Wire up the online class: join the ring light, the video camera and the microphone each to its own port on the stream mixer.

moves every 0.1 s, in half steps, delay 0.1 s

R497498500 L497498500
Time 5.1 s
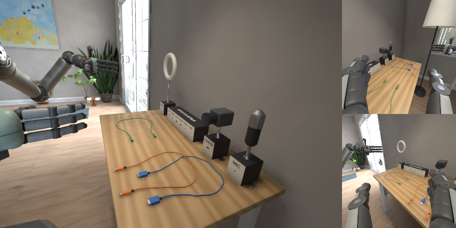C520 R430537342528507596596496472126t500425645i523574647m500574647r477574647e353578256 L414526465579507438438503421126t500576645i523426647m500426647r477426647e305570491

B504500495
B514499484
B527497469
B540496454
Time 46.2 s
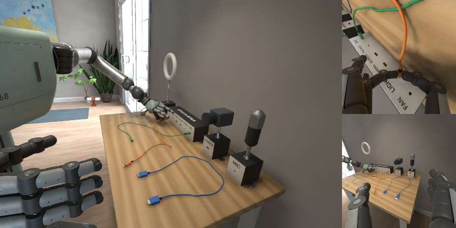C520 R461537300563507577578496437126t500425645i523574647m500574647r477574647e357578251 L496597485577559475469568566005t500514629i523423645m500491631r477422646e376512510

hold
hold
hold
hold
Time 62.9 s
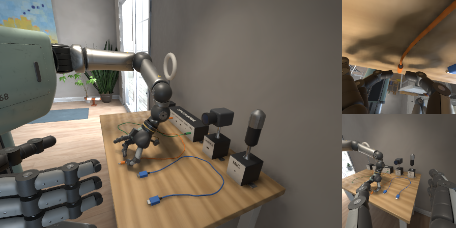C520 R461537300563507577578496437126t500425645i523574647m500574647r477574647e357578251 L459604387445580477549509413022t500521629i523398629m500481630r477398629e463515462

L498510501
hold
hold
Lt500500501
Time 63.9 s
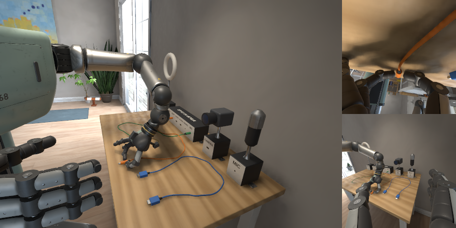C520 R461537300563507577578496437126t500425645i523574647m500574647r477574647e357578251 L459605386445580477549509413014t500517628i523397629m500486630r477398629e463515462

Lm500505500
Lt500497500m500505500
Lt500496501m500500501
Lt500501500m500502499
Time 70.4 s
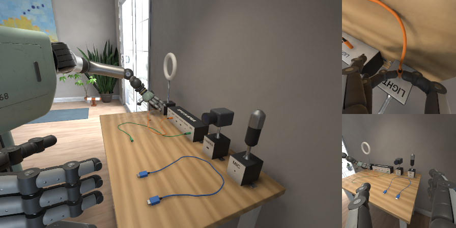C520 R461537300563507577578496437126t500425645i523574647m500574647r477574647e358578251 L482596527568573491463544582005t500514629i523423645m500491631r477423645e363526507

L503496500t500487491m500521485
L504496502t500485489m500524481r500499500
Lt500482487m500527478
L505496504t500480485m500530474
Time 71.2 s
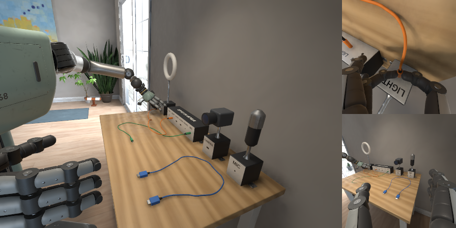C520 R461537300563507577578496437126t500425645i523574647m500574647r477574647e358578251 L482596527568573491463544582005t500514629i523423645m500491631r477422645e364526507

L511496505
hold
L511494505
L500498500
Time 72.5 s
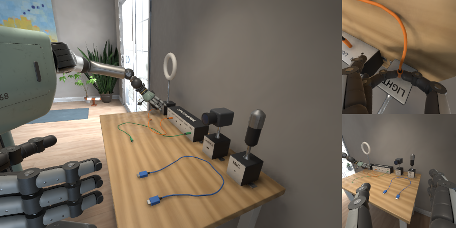C520 R461537300563507577578496437126t500425645i523574647m500574647r477574647e358578251 L483596527568573491463544582005t500514629i523423645m500491631r477422645e364526507

Lt500501500
L499498498500502500500t500502500m500498499
Lt500506500m500495500
Lt500508500i500488494m500492500r500488494
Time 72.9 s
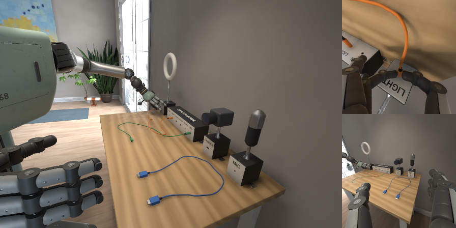C520 R461537300563507577578496437126t500425645i523574647m500574647r477574647e358578251 L483596527568573491464544582008t500515629i523423645m500489631r477422645e364526507

L496504498t500506500i500483491m500492500r500486492
L497508495t500503500i500486492r500486492
L497506495i500487491m500497499r500488491
Li500489492r500488491
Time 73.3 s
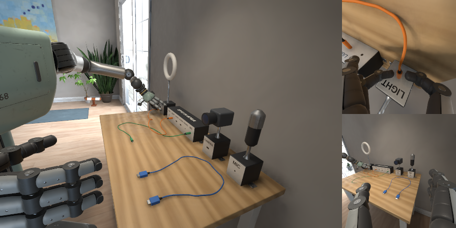C520 R461537300563507577578496437126t500425645i523574647m500574647r477574647e358578251 L482597527568573491464544582022t500521629i523408637m500481631r477408638e364526507

Li500491493
Lt500499500r500494495
hold
Li500499499
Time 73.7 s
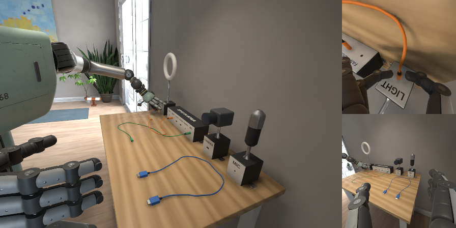C520 R461537300563507577578496437126t500425645i523574647m500574647r477574647e358578251 L482597527568573491464544582023t500521629i523398630m500481631r477398630e364526507

Lt500496500m500503500
L500496500t500495500m500505500
hold
L500498500t500496500m500505500
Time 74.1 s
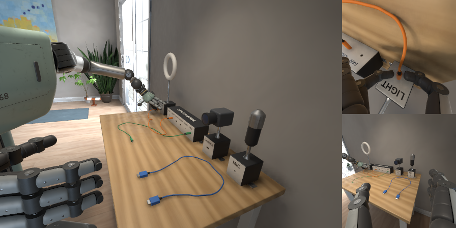C520 R461537300563507577578496437126t500425645i523574647m500574647r477574647e358578251 L483597527568573491464544582015t500517629i523398629m500484631r477398629e364526507

L500498500t500497500m500505500
Lt500497500m500505500
Lt500497500m500505500
Lt500497497m500507496r500501501
Lt500488491i500505504m500520485r500505504
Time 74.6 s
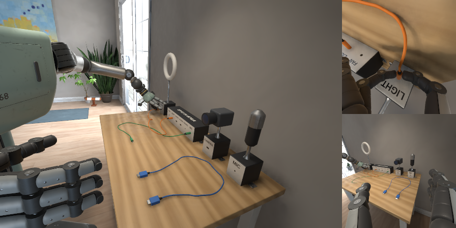C520 R461537300563507577578496437126t500425645i523574647m500574647r477574647e358578251 L483597527568573491464544582008t500515630i523398629m500489631r477398629e364526507

Lt500480484i500506505m500530473r500506505
Lt500479483i500506505m500531471r500506505
Lt500478483i500506505m500533470r500506505
Lt500478483i500506505r500506505
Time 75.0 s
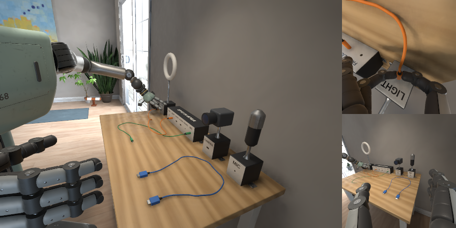C520 R461537300563507577578496437126t500425645i523574647m500574647r477574647e358578251 L483597527568573491464544582006t500513628i523403634m500490629r477403634e365526507

L500496500i500507505r500507505
L504496502i500507504r500507504
L508496504i500506504r500506504
L512496506i500506504r500506504
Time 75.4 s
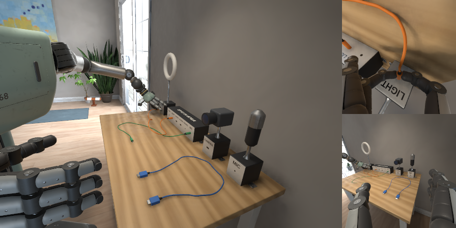C520 R461537300563507577578496437126t500425645i523574647m500574647r477574647e358578251 L483597527568573491464544582006t500513628i523411640m500490630r477411640e365526507

L513496508i500507504r500507504
L516494508i500504502m500534469r500504502
L517492510
L521492512i500501500r500501500
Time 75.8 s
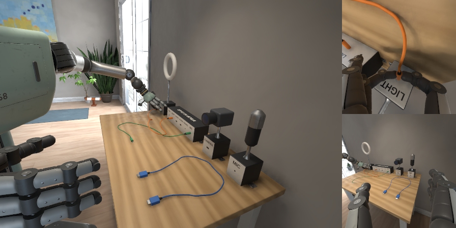C520 R461537300563507577578496437126t500425645i523574647m500574647r477574647e358578251 L483597527567573490464544582005t500512628i523418643m500489630r477418643e366525508

L524492513i500502501r500503501
L520494511
Li500503501r500504501
hold
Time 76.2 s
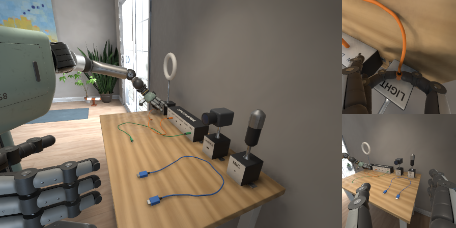C520 R461537300563507577578496437126t500425645i523574647m500574647r477574647e358578251 L484597528567573490464544582005t500512627i523419644m500489630r477420644e368525508

hold
L513492508i500502501
L511492505
L508494504
L504494502
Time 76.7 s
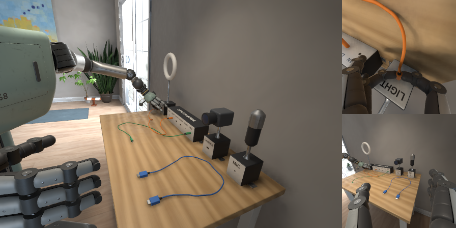C520 R461537300563507577578496437126t500425645i523574647m500574647r477574647e358578251 L484597528568573491464544582005t500512628i523422645m500489630r477423645e367525508

L500494500
L499496498
L498496497
hold
hold
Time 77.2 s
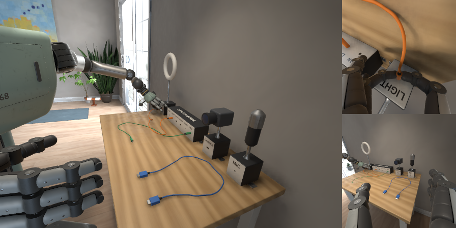C520 R461537300563507577578496437126t500425645i523574647m500574647r477574647e358578251 L484597528568573491464544582005t500513628i523423645m500490630r477423645e366525508

hold
hold
L495494496
hold
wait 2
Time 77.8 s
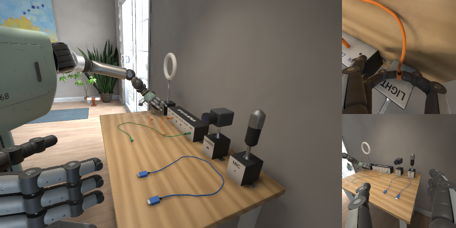C520 R461537300563507577578496437126t500425645i523574647m500574647r477574647e357578251 L484597527568573491464544582005t500513628i523423645m500490630r477423645e366525508

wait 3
Lt500488492m500520486
L499494498t500500499m500501500
Lt500501500m500500501
Lm500499500
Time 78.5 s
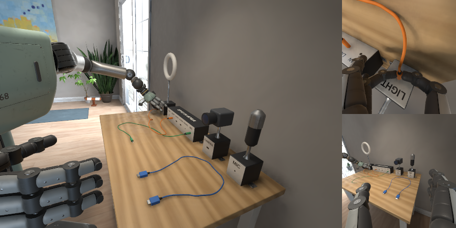C520 R461537300563507577578496437126t500425645i523574647m500574647r477574647e357578251 L484597527568573491464544582007t500514629i523423645m500489631r477423645e366525508

L500498500t500501500
Li500498499m500499499r500498499
Lt500504499i500495498m500495499r500495498
L496496498t500508500i500486492m500491499r500486493
L481486491502500499500t500509500i500482489r500485492
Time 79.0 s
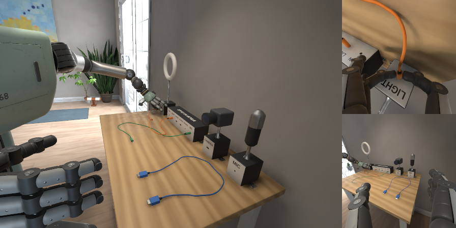C520 R461537300563507577578496437126t500425645i523574647m500574647r477574647e357578251 L484597527568573491464544582015t500518628i523418643m500485630r477418643e366525508

L465476481504502502500t500504501i500484489m500496500r500483490e459510487
L451464469512504504500i500488491r500487491e447506484
L450456457521510502500t500499500i500492494r500491493
L469462431524526495500i500495496
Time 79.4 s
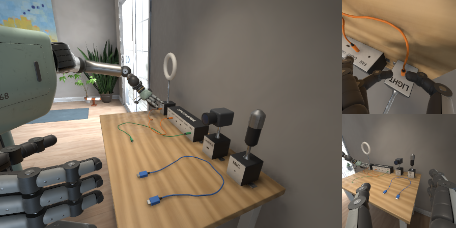C520 R461537300563507577578496437126t500425645i523574647m500574647r477574647e357578251 L475590521567574495466536587024t500522629i523401632m500481630r477400631e355526504

L495470410524542488500t500499500i500497497r500498498e473500490
L512474399522552482500r500497497e483504493
L515476399517556478500e492506496
L513480398514558478500
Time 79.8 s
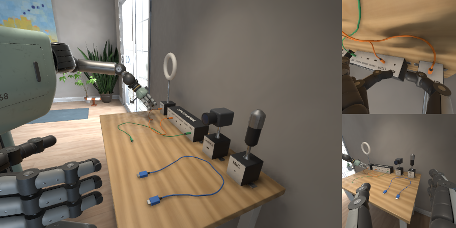C520 R461537300563507577578496437126t500425645i523574647m500574647r477574647e358578251 L476584500571568481504523597023t500521629i523398629m500481630r477400632e351526503

L514482402513558481500i500500501
L514490409512558489500
L514494412511558495500i500499500e558482523
L513496418511556495500e565484523
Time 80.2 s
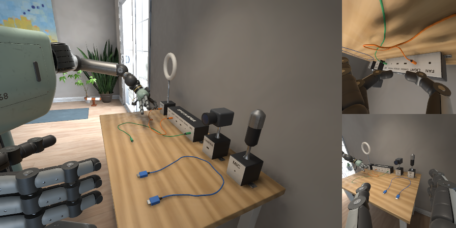C520 R461537300563507577578496437126t500425645i523574647m500574647r477574647e357578251 L480582479563564457548511587023t500521629i523397629m500481630r477400632e358523506

L513496428511552495500e568482520
L512496433509548496500e566484514
L508498443507540495500
L507498451507532495500
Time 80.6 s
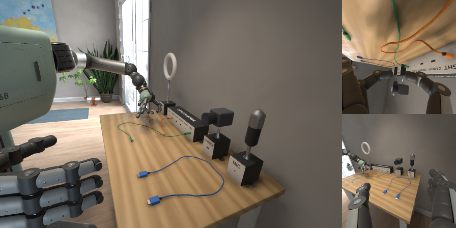C520 R461537300563507577578496437126t500425645i523574647m500574647r477574647e357578251 L482582464547566441576503565023t500521629i523397629m500481630r477400631e372519509

L504498460505526497500
L504496470502522496500
L501496477502516496500
L501498487502508499500
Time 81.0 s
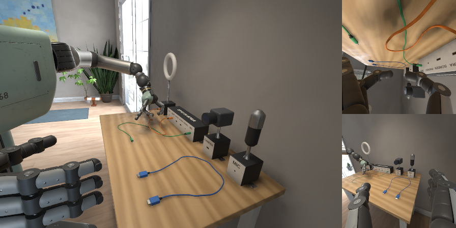C520 R461537300563507577578496437126t500425645i523574647m500574647r477574647e357578251 L483581457539567436586499551023t500521629i523398629m500481630r477400631e380517510

hold
hold
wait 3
L500500500
hold
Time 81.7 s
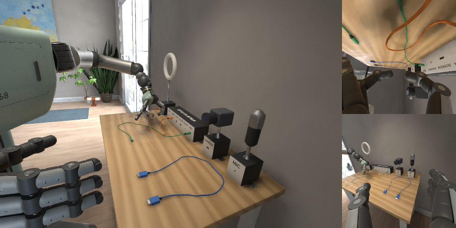C520 R461537300563507577578496437126t500425645i523574647m500574647r477574647e357578251 L484582456538567436586500551023t500521629i523398629m500481630r477400631e381517510

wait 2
L497498500t500502503m500498503
Lt500513511m500487511
Lt500530518m500467518
Lt500544515m500458514
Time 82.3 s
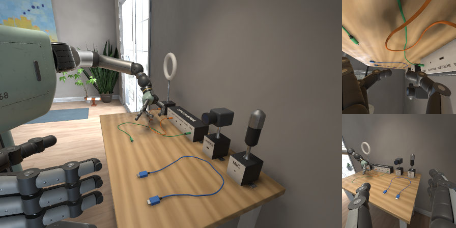C520 R461537300563507577578496437126t500425645i523574647m500574647r477574647e357578251 L484582456538567436586500550045t500531638i523398629m500468641r477400631e381517510

Lt500544507m500462506
Lt500530500m500473499
Lt500517497
hold
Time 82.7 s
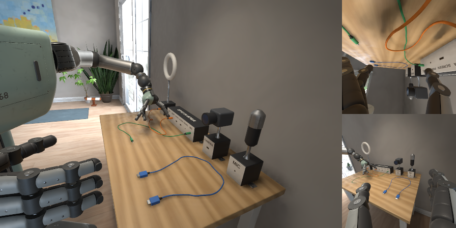C520 R461537300563507577578496437126t500425645i523574647m500574647r477574647e357578251 L484582456538567436586500550126t500573646i523398629m500428647r477400631e381517510

Lt500503499
L499498488500506500500t500497500m500504500r500497498
L499498471499516498500t500493500m500508500
L500500451499528498500t500490500m500510500
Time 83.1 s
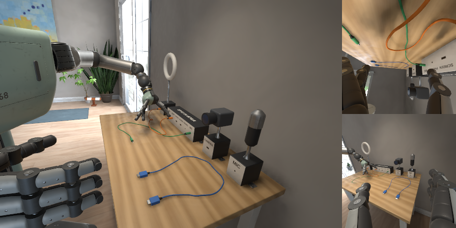C520 R461537300563507577578496437126t500425645i523574647m500574647r477574647e357578251 L484582453534566434589500546124t500572646i523398629m500430647r477399630e384517511

L502500433499536498500t500489499m500510499
L503500417499546498500t500491499m500510499
L504502402499554498500t500492500m500511500
L506502393499558498500t500494500m500511500
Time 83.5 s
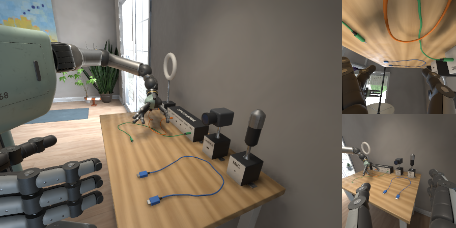C520 R461537300563507577578496437126t500425645i523574647m500574647r477574647e357578251 L484582436511566425599499514100t500561645i523398629m500443646r477397629e403513509

L505500386497562500500t500494500m500512500
L505502386499562498500t500493500m500512500
L506506383503562498500t500493499m500512500e649476412
L504508380505562497500t500492499m500512500e646464392
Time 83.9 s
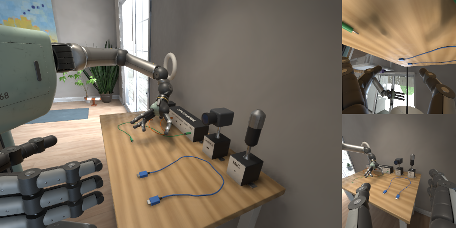C520 R461537300563507577578496437126t500425645i523574647m500574647r477574647e357578251 L485584410475565428594499466080t500554645i523398629m500456646r477397629e435509495

L506508383507560495500t500491500m500512500e634468371
L504508387508558494500t500491500m500512500e619470357
L501510394505554494500t500491500m500512500e596472349
L500510407505550494500t500491500m500506500
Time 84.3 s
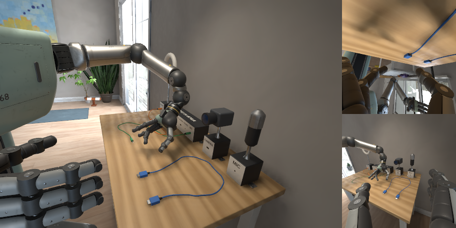C520 R461537300563507577578496437126t500425645i523574647m500574647r477574647e357578251 L486586386450570449570498429057t500545645i523398629m500470647r477397629e461502465

L497514423505542494500t500491500m500505500
L495516447503536493500t500490500m500504500
L489522471503530493500t500489500
L489522488503522493500t500488500
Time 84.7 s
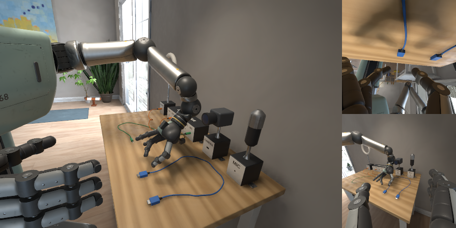C520 R461537300563507577578496437126t500425645i523574647m500574647r477574647e357578251 L485590374441574467547498412042t500535645i523398629m500476647r477397629e469499440

L489518495503518493500t500496499i500501500m500507498r500501501
L493512497502512496500t500484495i500502502m500526490r500504504
Lt500498500i500499499m500499500r500499500
Lt500499501m500496502r500499499
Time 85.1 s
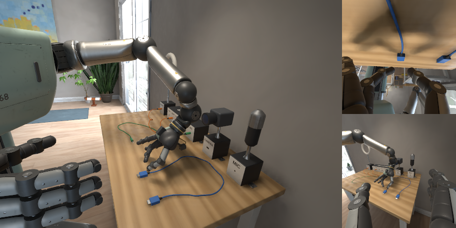C520 R461537300563507577578496437126t500425645i523574647m500574647r477574647e357578251 L484593373440576474538499408015t500524643i523400632m500491642r477399631e470498434

Lt500502502m500486505
Lt500500501
Lr500497498
hold
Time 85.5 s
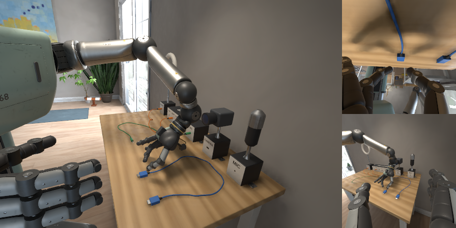C520 R461537300563507577578496437126t500425645i523574647m500574647r477574647e357578251 L484593373440576474539498408030t500526645i523399631m500478647r477399631e470498434

L498500504m500499500r500498498
hold
hold
hold
L493512497500500497500
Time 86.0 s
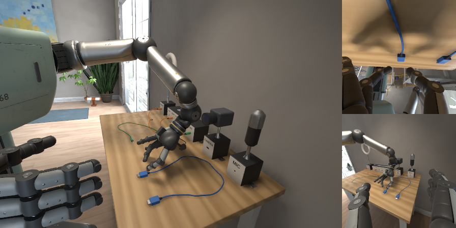C520 R461537300563507577578496437126t500425645i523574647m500574647r477574647e357578251 L484593373440576474539498408031t500525645i523399631m500477647r477397629e470498434

L490526492503502493500
L490532492503502493500
L492530496501500494500
L496524501
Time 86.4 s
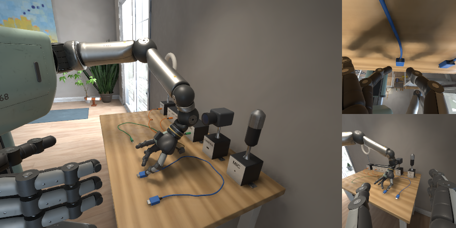C520 R461537300563507577578496437126t500425645i523574647m500574647r477574647e357578251 L482599372443578475538498407031t500525645i523399631m500477647r477397629e470501434

L498518504
hold
L498502501
hold
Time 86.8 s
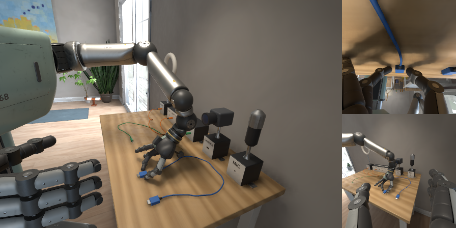C520 R461537300563507577578496437126t500425645i523574647m500574647r477574647e357578251 L482602372443579475538498407031t500525645i523399630m500477647r477397629e471503434

Li500498498
Lt500499500m500502500
Lt500495500i500499499m500505500
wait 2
Lt500495500m500505500
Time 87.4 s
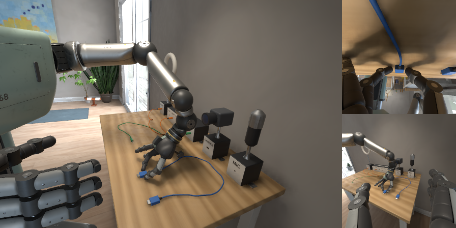C520 R461537300563507577578496437126t500425645i523574647m500574647r477574647e357578251 L482602371443579475538498407024t500522645i523399630m500480647r477397629e471503434

Lt500495500m500505500
Lt500495500m500505500
Lt500494500m500505500
Lt500492497m500510496r500501501
Lt500477489i500502501m500533482r500505504
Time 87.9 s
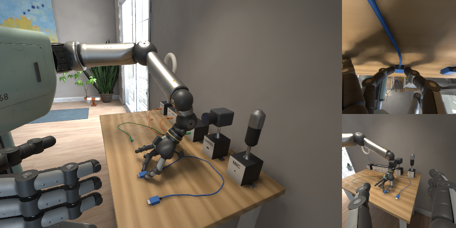C520 R461537300563507577578496437126t500425645i523574647m500574647r477574647e357578251 L483602371444579475538498408018t500520646i523399630m500484647r477397629e471503434

Lt500464478i500505504m500548462r500506505
Lt500461474i500507506m500551455r500506505
Li500508507m500552455r500506505
Lt500463476i500509507m500552456r500506505
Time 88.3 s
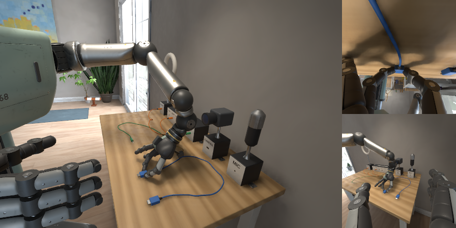C520 R461537300563507577578496437126t500425645i523574647m500574647r477574647e357578251 L482602372443579476538499407013t500516644i523401632m500485646r477403634e471502433

Lr500507505
Lr500507504
Lt500464477m500552455r500506504
L498498501r500507504
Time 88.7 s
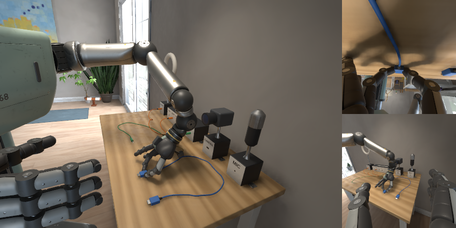C520 R461537300563507577578496437126t500425645i523574647m500574647r477574647e357578251 L482602372443579476538499407013t500516643i523402633m500485646r477411640e471502433

L500480503497496500500r500507504
L501462504497492500500
L508462511497478500500t500466479i500506504m500551459r500504502
L514474517497464500500t500470483i500505503m500546467r500505502
